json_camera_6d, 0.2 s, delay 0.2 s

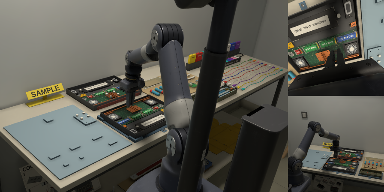R -66 33 1545, -11 89 44, -69 25 -68, 10. Base. Camera 809, 10 -89 -44
{"arm": {"position": [-0.066, 0.033, 1.545], "rotation": [0.715, 0.382, -0.585, -0.690, 0.249, -0.680], "gripper": 0.010}, "base": [0.000, 0.000, 0.000]}

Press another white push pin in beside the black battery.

{"arm": {"position": [0.051, 0.028, 1.584], "rotation": [0.715, 0.380, -0.587, -0.690, 0.254, -0.678], "gripper": 0.006}, "base": [0.000, 0.000, 0.000]}
